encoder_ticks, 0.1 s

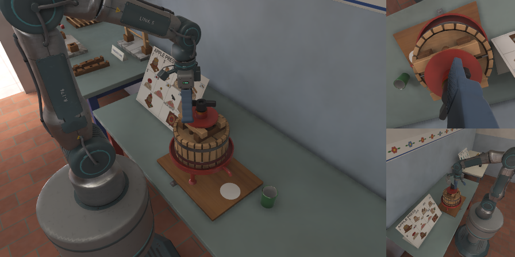R joints -2 -6 127 -1 59 34, 372 10 332, 1 -1 -100, 52 85 0, 90. Torso joints 102. Base. Camera -19 -645 904, 40 63 -66, 84 -55 -2
2023,1978,3487,2041,2721,2437,90,102,0,0,2048

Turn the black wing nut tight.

1982,2031,3434,2045,2723,2475,90,102,0,0,2048
